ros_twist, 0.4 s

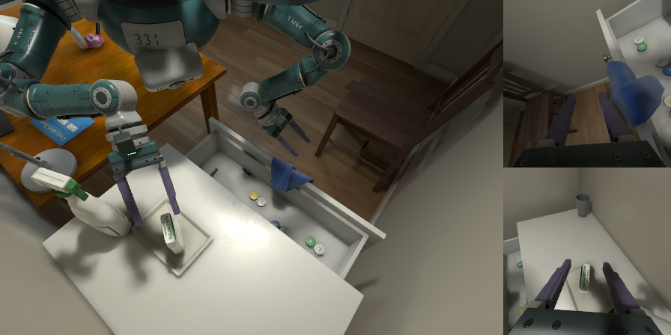R 466 -13 187, 71 18 -68, 25 -97 0, 62. L 214 360 22, 29 67 -69, 60 -69 -42, 45. Camera 661 144 668, -51 7 -86, 10 99 2

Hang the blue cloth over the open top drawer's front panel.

right_twist: {linear: {x: 0.000, y: 0.000, z: 0.000}, angular: {x: 0.00, y: 0.00, z: 0.00}}
right_gripper: {position: 0.062}
left_twist: {linear: {x: -0.038, y: 0.014, z: 0.087}, angular: {x: -0.01, y: 0.00, z: 0.00}}
left_gripper: {position: 0.060}
